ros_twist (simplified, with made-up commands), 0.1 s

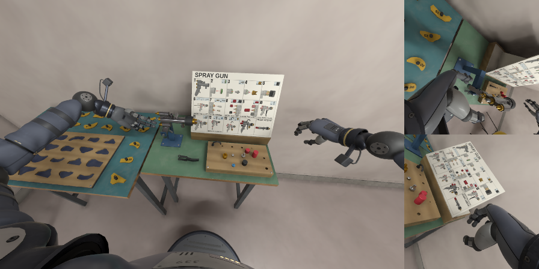R 545 -362 973, 41 1 -91, 72 61 33, 30, tips 15 24 125, 24 69 126, 6 69 125, -10 40 66, -22 39 59. L 530 292 1000, -15 -97 -17, -55 -6 84, 87, tips 15 3 124, 24 -99 126, 7 -99 125, -10 -40 66, -21 -39 59. Base. Camera 128 10 1394, 67 8 -74, 12 -99 0

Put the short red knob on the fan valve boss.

right_twist: {linear: {x: 0.000, y: 0.000, z: 0.000}, angular: {x: 0.00, y: 0.00, z: 0.00}}
right_gripper: {position: 0.030}
right_thumb: {thumb_x: 0.000, thumb_y: 0.000, thumb_z: 0.000}
right_index: {index_x: 0.000, index_y: 0.000, index_z: 0.000}
right_middle: {middle_x: 0.000, middle_y: 0.000, middle_z: 0.000}
right_ring: {ring_x: 0.000, ring_y: 0.000, ring_z: 0.000}
right_little: {little_x: 0.000, little_y: 0.000, little_z: 0.000}
left_twist: {linear: {x: 0.069, y: -0.092, z: 0.148}, angular: {x: 0.66, y: -0.38, z: -0.52}}
left_gripper: {position: 0.066}
left_thumb: {thumb_x: 0.002, thumb_y: -0.041, thumb_z: -0.002}
left_index: {index_x: -0.002, index_y: 0.015, index_z: 0.000}
left_middle: {middle_x: -0.001, middle_y: 0.052, middle_z: 0.001}
left_ring: {ring_x: 0.000, ring_y: 0.000, ring_z: 0.000}
left_little: {little_x: 0.000, little_y: 0.000, little_z: 0.000}
cmd_vel: {linear: {x: 0.000, y: 0.000}, angular: {z: 0.00}}
